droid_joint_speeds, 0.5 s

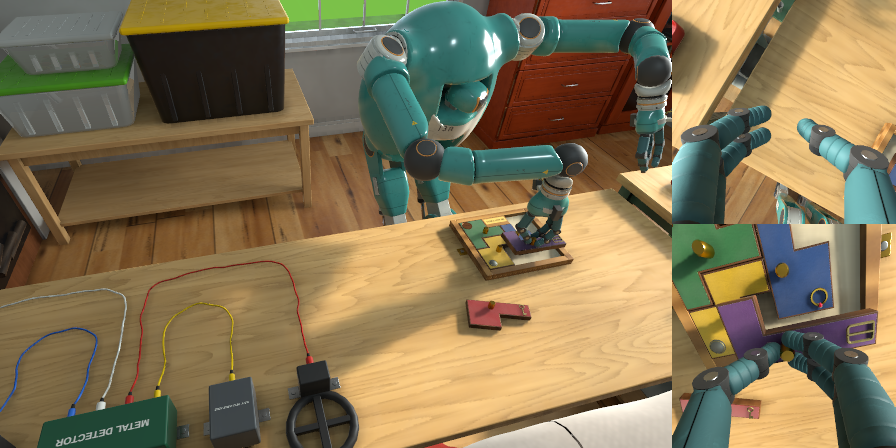R joints 88 32 -57 82 70 -97 -5, 533 -36 804, 0 0 -100, 36 93 0, 2, tips 0 -11 145, 12 6 145, -12 11 146. L joints 73 86 -44 119 -108 82 -20, 518 326 917, 38 7 -92, 29 -96 4, 24, tips 0 21 145, 12 -20 146, -12 -20 146. Torso joints 417. Base. Camera 1003 -807 1537, -67 32 -67, 42 91 1

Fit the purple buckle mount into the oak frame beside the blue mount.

[-0.03, -0.07, -0.04, -0.11, -0.05, 0.07, -0.03, 1.00, 0.000, 0.000, 0.000, 0.000, 0.000, 0.000, 0.000, 0.000, 0.000, 0.00, 0.00, 0.00, 0.00, 0.00, 0.00, 0.00, 0.81, 0.000, 0.000, 0.000, 0.000, 0.000, 0.000, 0.000, 0.000, 0.000, 0.000, 0.000, 0.000, 0.000]
